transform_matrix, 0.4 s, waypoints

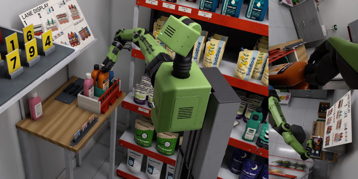R 241 -661 1087, 58 0 -82, 18 97 13, 26, tips 16 23 124, 25 63 126, 7 64 125, -11 43 55. Base. Camera 462 973 2125, -20 -79 -58, -98 19 7
matrix: -0.796 0.183 0.577 0.241 0.225 0.974 0.002 -0.661 -0.562 0.132 -0.817 1.087; gripper: 0.026; thumb: 0.016 0.023 0.124; index: 0.025 0.063 0.126; middle: 0.007 0.064 0.125; ring: -0.011 0.043 0.055
base: 0.000 0.000 0.000

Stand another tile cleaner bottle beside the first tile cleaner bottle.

matrix: -0.793 0.188 0.579 0.241 0.227 0.974 -0.006 -0.661 -0.565 0.126 -0.815 1.086; gripper: 0.011; thumb: 0.016 0.042 0.119; index: 0.022 0.052 0.123; middle: 0.006 0.056 0.122; ring: -0.010 0.043 0.056
